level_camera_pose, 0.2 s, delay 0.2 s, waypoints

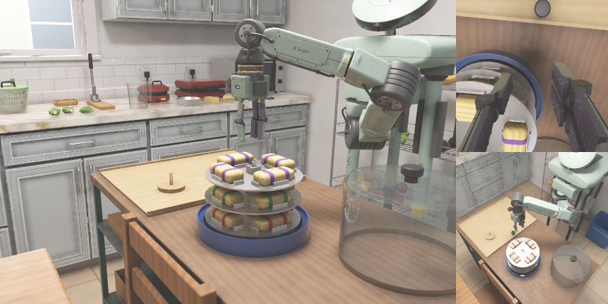R 56 221 1027, 0 100 0, 79 0 62, 44. Base. Camera 417, 0 26 97, 100 0 0
R514555507500600500579500562044 B500500500

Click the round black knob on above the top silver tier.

R506565524500600500579500562044
